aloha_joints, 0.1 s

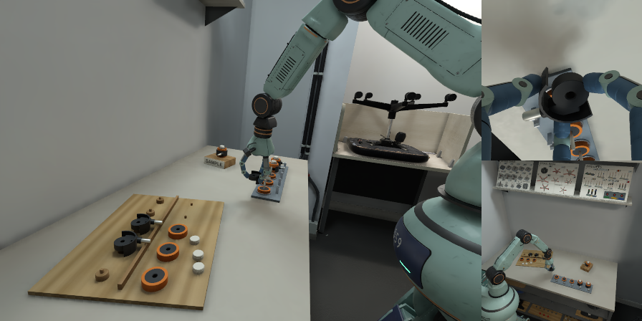R joints 25 43 99 -6 28 27, 473 -257 103, 5 -12 -99, 68 -72 13, 44, tips 0 -29 146, 26 15 146, -26 16 146. Torso joints 307. Base. Camera 341 527 391, 23 -93 -29, -96 -26 9
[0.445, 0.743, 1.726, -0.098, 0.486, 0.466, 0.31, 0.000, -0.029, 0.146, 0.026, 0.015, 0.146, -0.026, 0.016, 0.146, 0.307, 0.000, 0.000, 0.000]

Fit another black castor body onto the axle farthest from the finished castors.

[0.536, 0.758, 1.703, -0.079, 0.492, 0.377, 0.20, 0.000, -0.011, 0.138, 0.002, 0.002, 0.134, -0.002, 0.003, 0.135, 0.307, 0.000, 0.000, 0.000]
